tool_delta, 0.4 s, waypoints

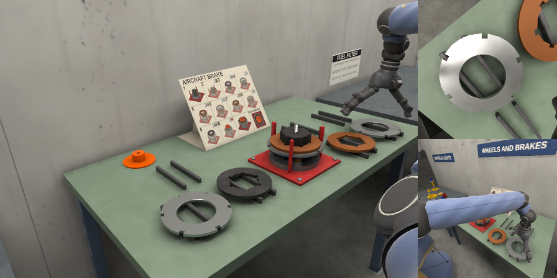R 608 443 1157, -10 100 1, -100 -10 0, 152, tips 0 -119 157, 15 118 160, -15 117 161. Base. Camera 513, -2 41 91, 100 4 0

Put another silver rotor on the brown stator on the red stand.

R501502537499500498499t500500500i500500500m500502500 B500500500
